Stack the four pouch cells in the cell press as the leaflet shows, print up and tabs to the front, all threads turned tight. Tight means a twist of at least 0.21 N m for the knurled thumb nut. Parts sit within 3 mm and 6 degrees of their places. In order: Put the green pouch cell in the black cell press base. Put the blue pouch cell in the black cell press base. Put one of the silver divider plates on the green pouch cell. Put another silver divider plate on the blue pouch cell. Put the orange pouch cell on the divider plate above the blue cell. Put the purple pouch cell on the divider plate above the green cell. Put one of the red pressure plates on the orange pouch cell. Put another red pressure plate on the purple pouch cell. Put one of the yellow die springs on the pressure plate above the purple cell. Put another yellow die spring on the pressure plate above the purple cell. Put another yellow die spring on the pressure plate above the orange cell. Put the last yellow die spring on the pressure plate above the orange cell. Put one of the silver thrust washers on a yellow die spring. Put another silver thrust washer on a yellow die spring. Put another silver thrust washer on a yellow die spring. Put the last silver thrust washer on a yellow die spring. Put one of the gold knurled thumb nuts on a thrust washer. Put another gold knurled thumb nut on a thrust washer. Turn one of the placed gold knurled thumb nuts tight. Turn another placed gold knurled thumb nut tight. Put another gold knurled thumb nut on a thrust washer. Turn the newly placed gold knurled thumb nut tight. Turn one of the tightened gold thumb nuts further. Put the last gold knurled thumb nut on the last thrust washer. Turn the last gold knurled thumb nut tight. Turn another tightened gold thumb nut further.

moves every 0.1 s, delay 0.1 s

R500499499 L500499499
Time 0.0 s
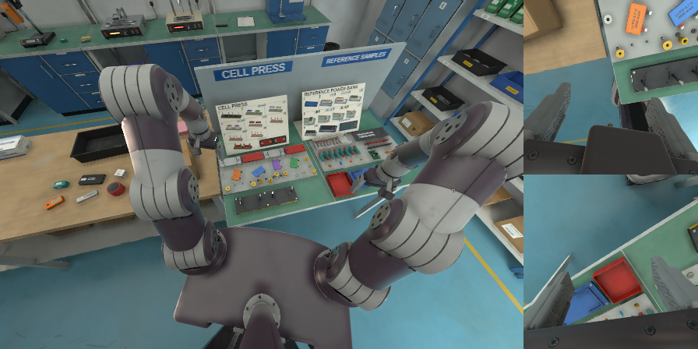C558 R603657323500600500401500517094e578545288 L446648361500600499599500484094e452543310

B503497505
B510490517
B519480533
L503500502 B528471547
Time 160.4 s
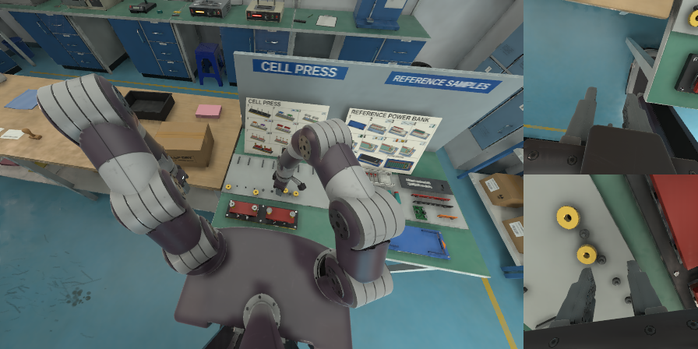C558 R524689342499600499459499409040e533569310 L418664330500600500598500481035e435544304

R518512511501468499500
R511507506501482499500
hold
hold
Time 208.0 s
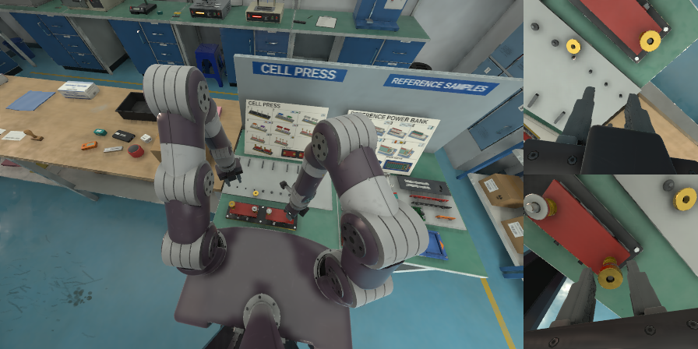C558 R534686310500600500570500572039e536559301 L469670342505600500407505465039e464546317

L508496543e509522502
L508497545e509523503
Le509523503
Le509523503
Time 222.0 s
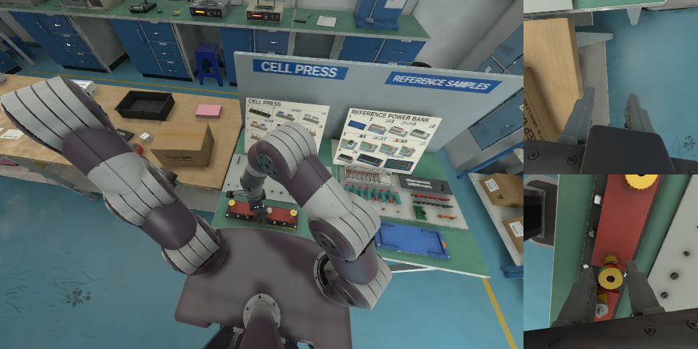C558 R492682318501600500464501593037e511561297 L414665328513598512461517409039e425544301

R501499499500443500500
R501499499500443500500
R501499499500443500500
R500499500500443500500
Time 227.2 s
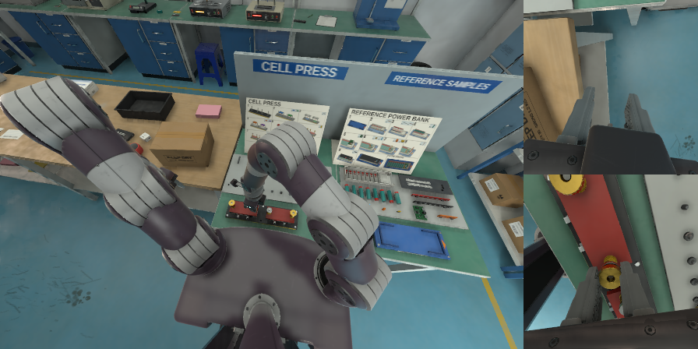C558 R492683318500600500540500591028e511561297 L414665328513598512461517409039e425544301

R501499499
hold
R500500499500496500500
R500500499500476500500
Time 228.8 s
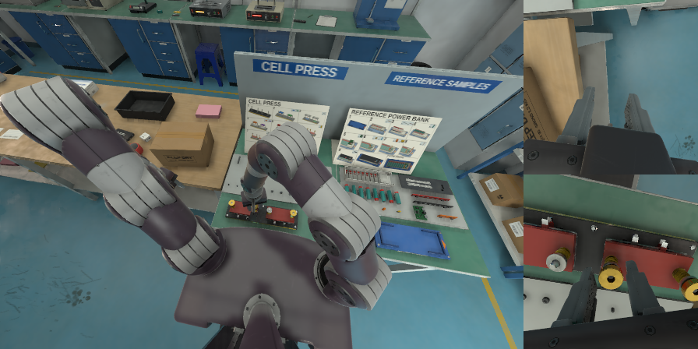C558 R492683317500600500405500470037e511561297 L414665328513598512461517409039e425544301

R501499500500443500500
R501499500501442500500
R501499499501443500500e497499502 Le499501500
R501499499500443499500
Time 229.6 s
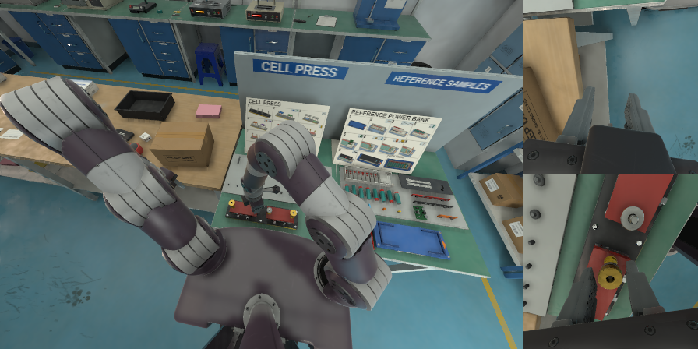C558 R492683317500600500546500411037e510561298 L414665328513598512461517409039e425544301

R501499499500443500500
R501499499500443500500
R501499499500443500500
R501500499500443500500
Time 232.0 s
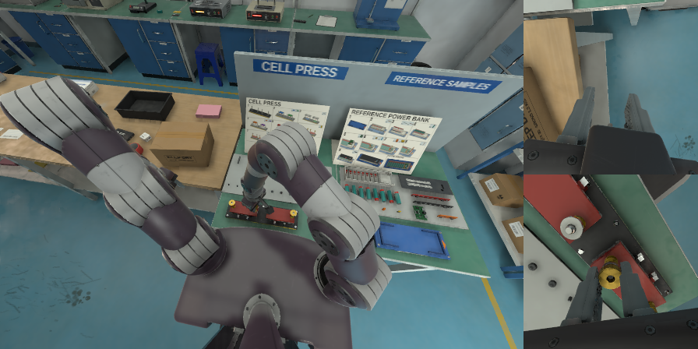C558 R493683318500600500431500428025e511561297 L414665328513598512461517409039e426543301

R502499499500559500500
R502499499500559500500
R502499498500559501500
R502499498500559501500e498498502 Le499500500
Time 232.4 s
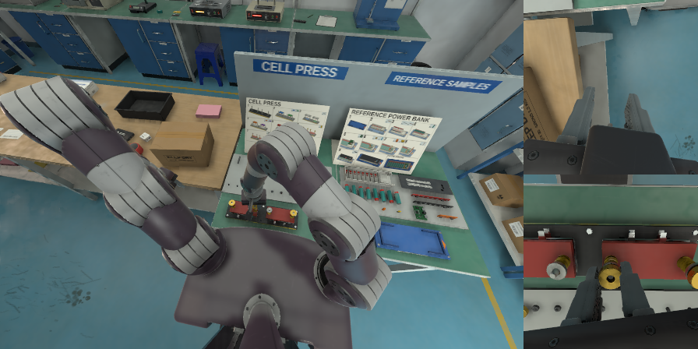C558 R493683318501600500400501509025e511562297 L414665328513598512461517409039e426543301

R502499498500559500500
R502499498500559500500
R502499498500559500500
R501499498500559501500
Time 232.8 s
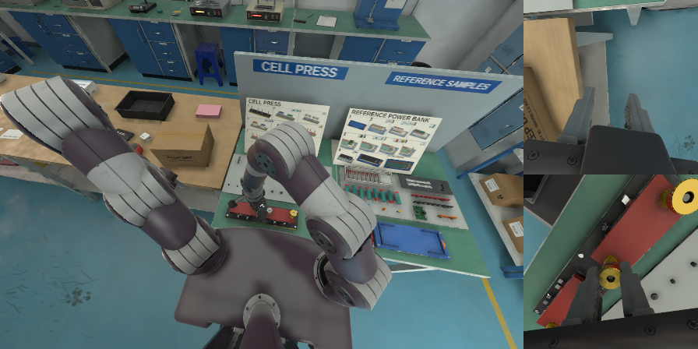C558 R493683318501600500445501583025e511561298 L414665328513598512461517409039e426543301

R501499498500559501500
R501499498500557500500
R501499498500548500500
R501499499500536500512
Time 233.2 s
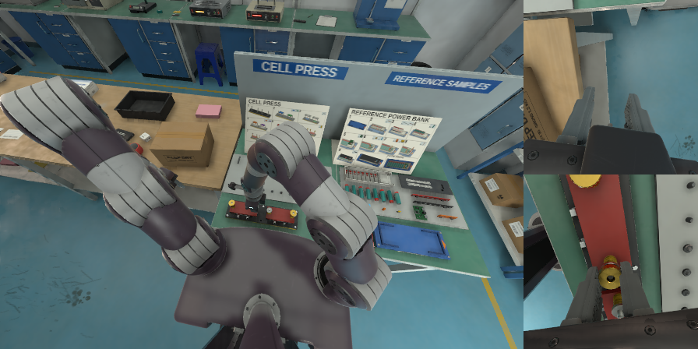C558 R492683317500600500527500596025e511561298 L414665328513598512461517409039e425544301

R501499499500520500500
hold
R501499499
R501499499500495500500
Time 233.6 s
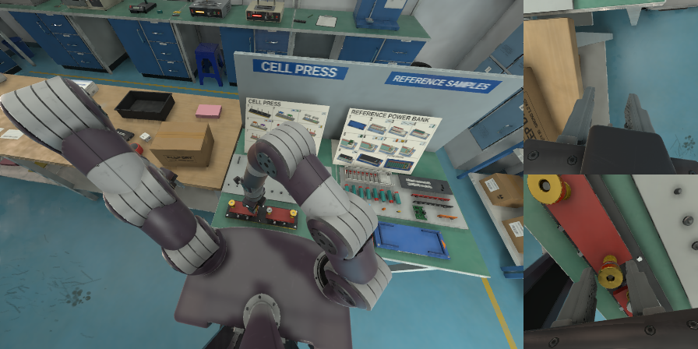C558 R492683318500600499551500586037e511561298 L414665328513598512461517409039e425544301

R501499499500476500500
R501499499500454500500
R500499499500444500500
R500499499500443500500
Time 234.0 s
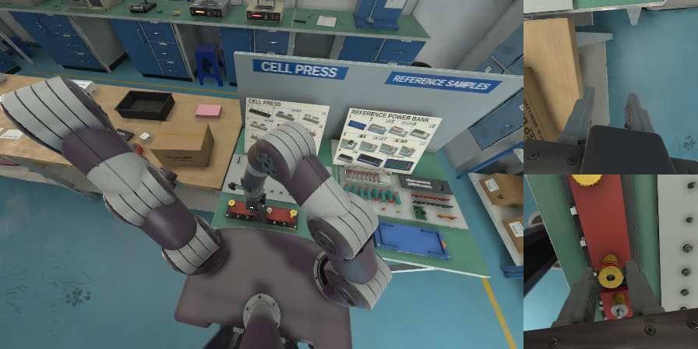C558 R493683317501600499507501600037e511561298 L414665328513598512461517409039e425544301

R501499499500443500500
R501500499500443500500
R501500499500443500500
R501499499500443500500
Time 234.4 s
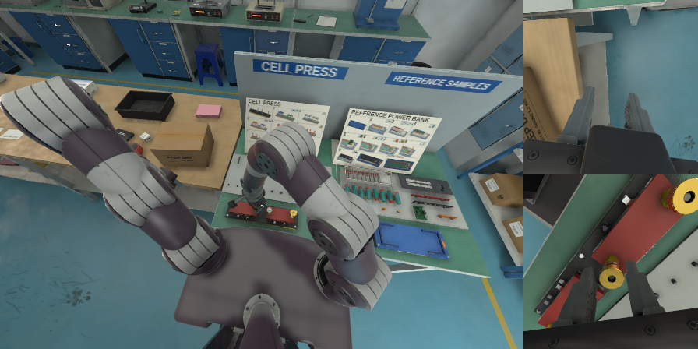C558 R493683317501600500428501570037e511561297 L414665328513598512461517409039e425544301

R501499499500443500500
R501499499500443500500
R501499500500443500500
R501499499500443500500
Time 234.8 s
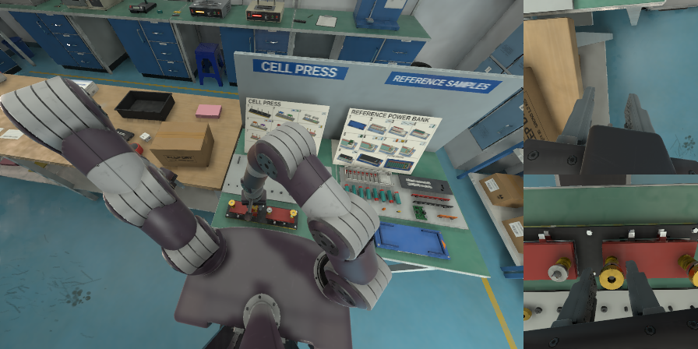C558 R493683317500600500400500490037e511561297 L414665328513598512461517409039e425544301

R500500499500443500500
R500500499500443500500
R501499499500443500500
R501499499501443500500
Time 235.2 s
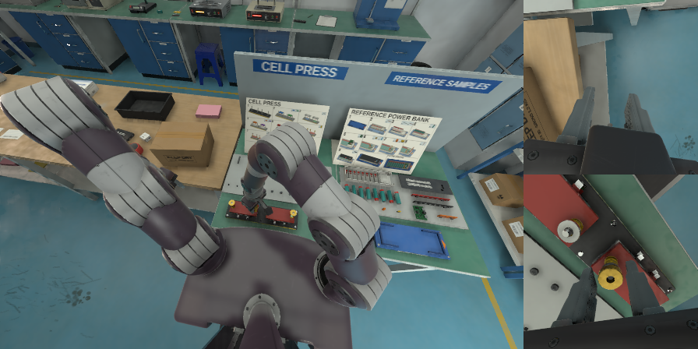C558 R492683318500600500443500418037e511561297 L414665328513598512461517409039e425544301

R501499499501443500500
R501499499500443499500
R501499499500443499500
R501500499500443500500
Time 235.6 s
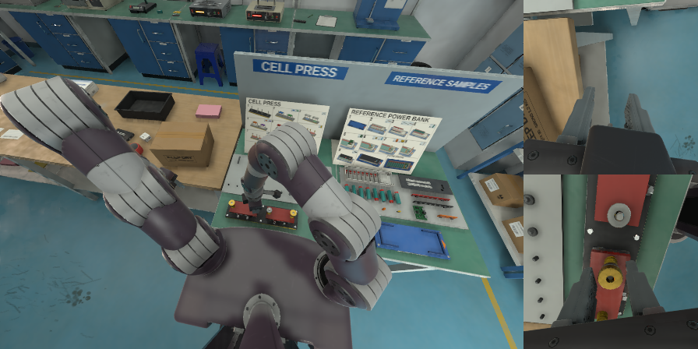C558 R492683318500600500526500403037e511561297 L414665328513598512461517409039e425544301

R501499499500443500500e498499503 Le499501500
R501499499501443500500
R501500499501443500500
R500499499500443500500
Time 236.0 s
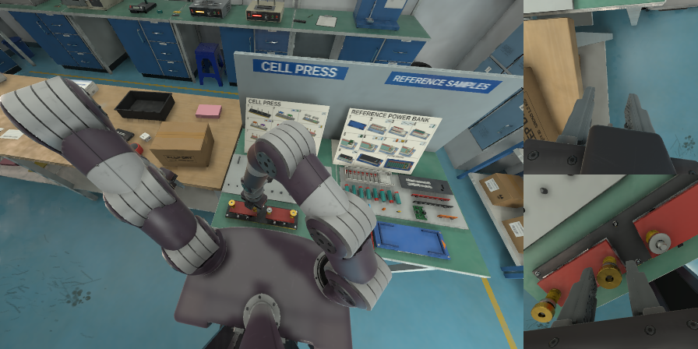C558 R493683317500600500590500457037e511561298 L414665328513598512461517409039e425544301

R500499499500443500500
R501499499500447500484
R501499499500467500500
hold
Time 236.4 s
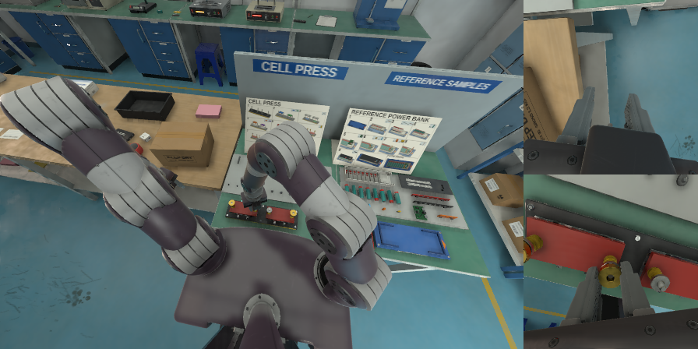C558 R492683317500600500594500535025e510561298 L414665328513598512461517409039e425544301

R501499499500499500493
hold
R501499499500500500504
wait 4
R501500499500525500500
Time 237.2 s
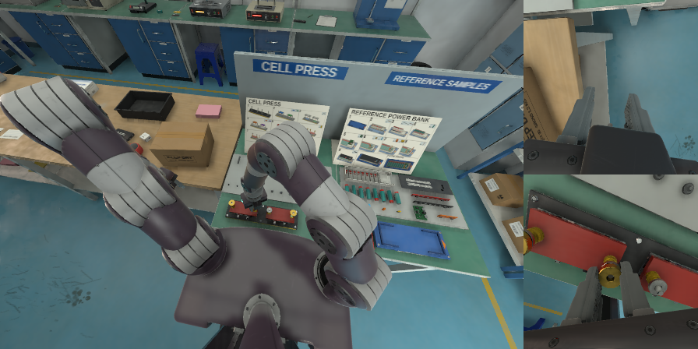C558 R492683317500600499592500539025e511561298 L414665328513598512461517409039e425544301

R501500499500550500500
R501500499500558501500
R501500499500559501500
R502500499500559500500
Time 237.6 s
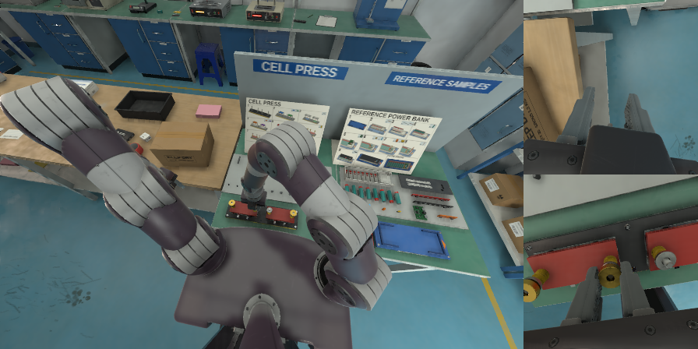C558 R492683317500600500595500470025e511561298 L414665328513598512461517409039e426544301

R502500499500559500500
R502500499500559500500
R502500499500559500500
R502500499500559500500
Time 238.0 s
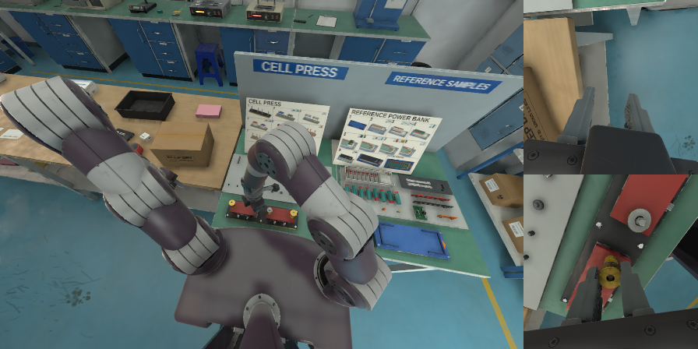C558 R492683318500600500536500407025e511561298 L414665328513598512461517409039e426543301

R502500499500559500500
R502500499500559500500
R502500498500559500500
R502500498500559500500
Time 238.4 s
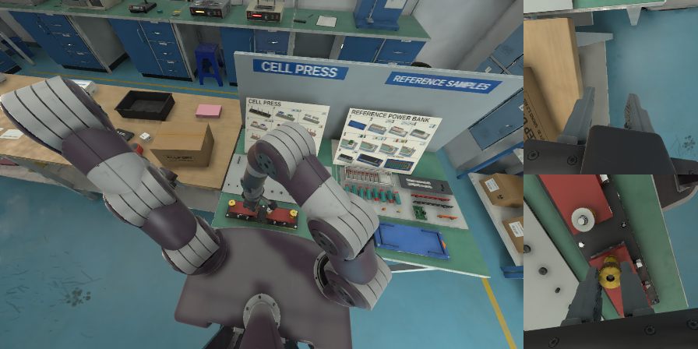C558 R492683318500600500449500414025e511561297 L414665328513598512461517409039e426543301

R502500498500559500500
R502500498500559501500
R502500498500559501500
R502500498500559500500
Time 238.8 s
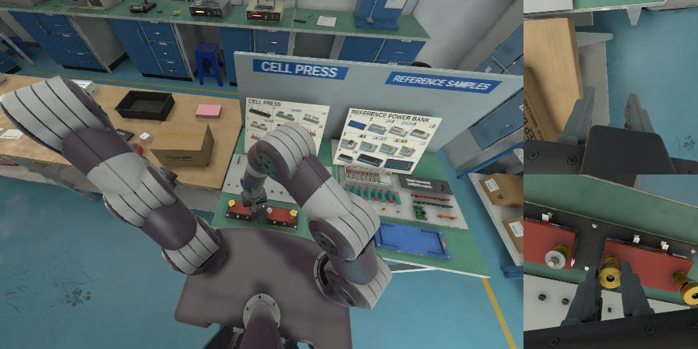C558 R492683318500600500401500486025e511562297 L414665328513598512461517409039e426543301

R502500498500559500500
R502500498500559500500
R501500498500559500500e497499503 Le499501500
R501500498500559501500
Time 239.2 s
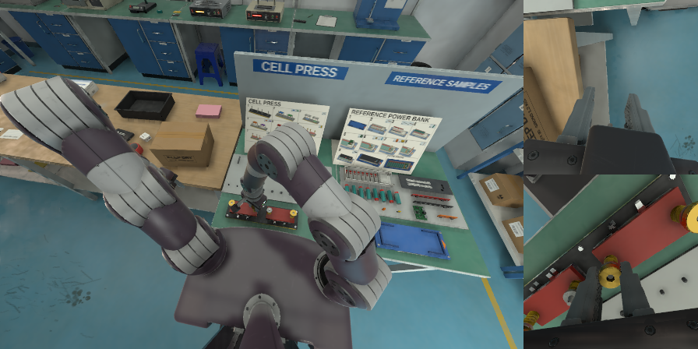C558 R493683318501600500427501569025e511562297 L414665328513598512461517409039e426543301

R501500498500559501500
R501500498500560500500
R501500498500557500500
R501500498500548500500
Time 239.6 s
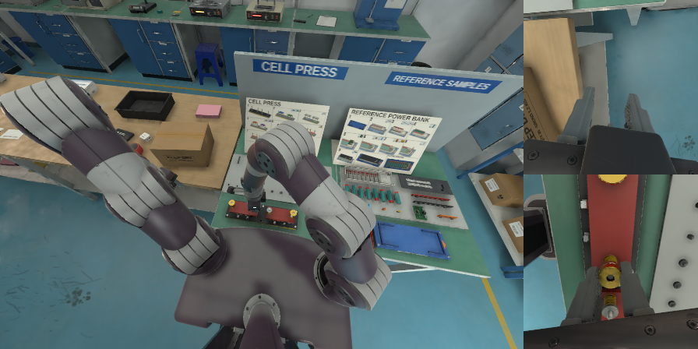C558 R493683318500600500508500600025e510561298 L414665328513598512461517409039e425543301

R501500499500536500512
R501500499500520500500
hold
R500499499
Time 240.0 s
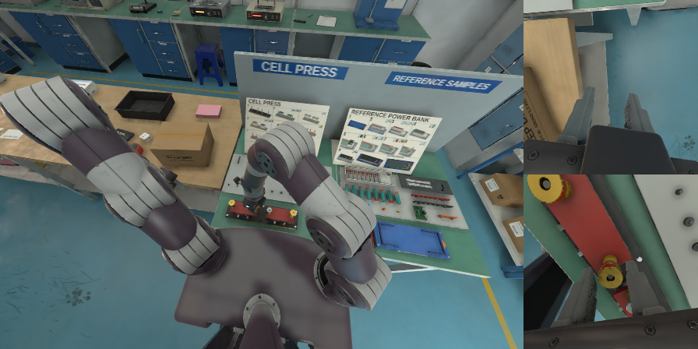C558 R493683317500600499550500586037e510561298 L414665328513598512461517409039e425543301

R500499499500496500500
R501499499500476500500
R501499499500454500500
R501499499500445500500
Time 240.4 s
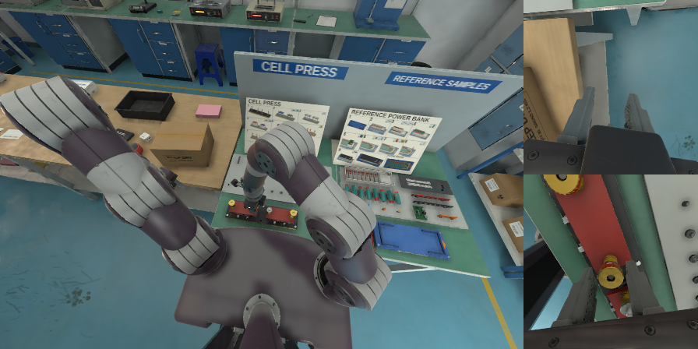C558 R493683317501600499527501596037e510562298 L414665328513598512461517409039e425544301

R501499499500443500500
R501499499500443500500
R500499499500443500500
R500500500500443500500
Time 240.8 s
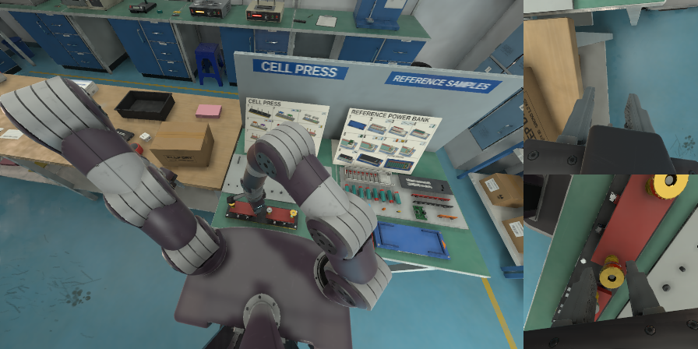C558 R493683317501600500445501583037e510561298 L414665328513598512461517409039e425543301

R501500500500443500500
R501499499500443500500
R501499499500443500500
R501499499500443500500
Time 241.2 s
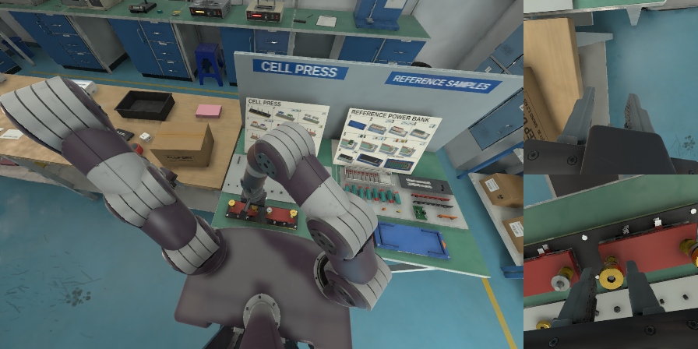C558 R492683317501600500401500512037e510561297 L414665328513598512461517409039e425543301

R501499499500443500500
R501499499500443500500
R501499499500443500500
R500499499500443500500
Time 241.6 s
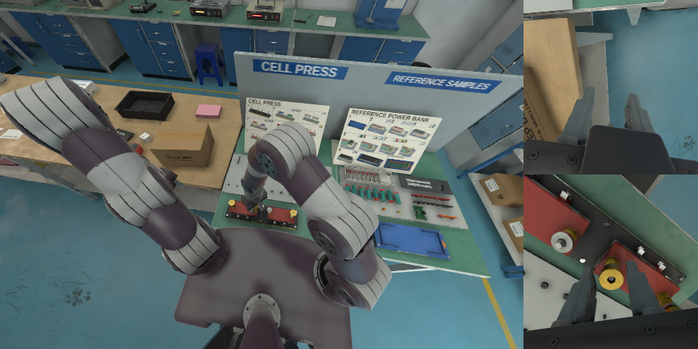C558 R493683317500600500427500432037e511561298 L414665328513598512461517409039e425544301

R500500499501443500500
R501500500501443500500
R501499500500443499500
R501499499500443499500
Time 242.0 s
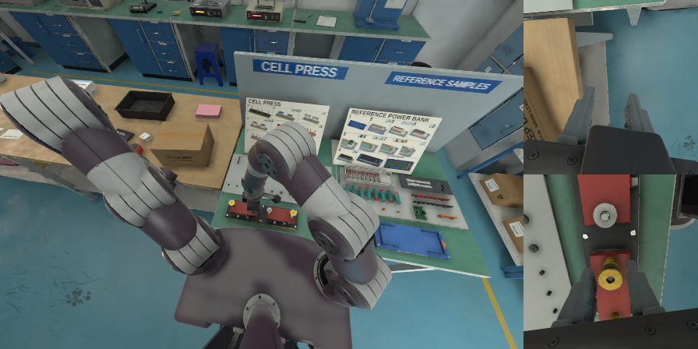C558 R493683318500600500504500400037e511561298 L414665328513598512461517409039e425544301

R501499499500443500500
R501499499500443500500
R501499499500443500500
R501500498500443500500
